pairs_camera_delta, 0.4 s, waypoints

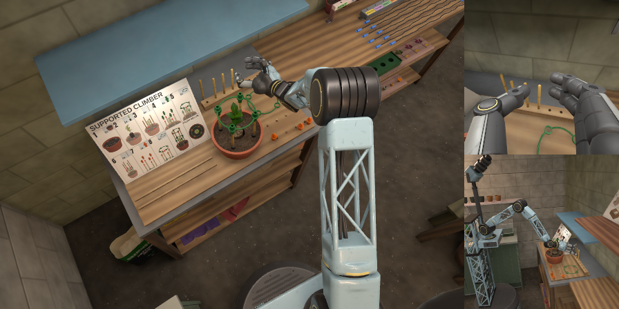R 54 -345 1238, -60 -51 61, 76 -59 26, 35, tips 0 -35 176, 30 24 178, 0 24 178, -30 121 160. Base. Camera 2051, -3 -43 -90

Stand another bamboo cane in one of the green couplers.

position x=-9 y=+3 z=+64 rotation rx=+3.8 ry=-8.6 rz=-7.9 grip=-9 thumb thumb_x=+0 thumb_y=+8 thumb_z=+0 index index_x=+0 index_y=-3 index_z=-1 middle middle_x=+0 middle_y=-2 middle_z=+0 ring ring_x=+0 ring_y=+3 ring_z=-3 | base forward=+0 left=+0 turn_left=+0.0
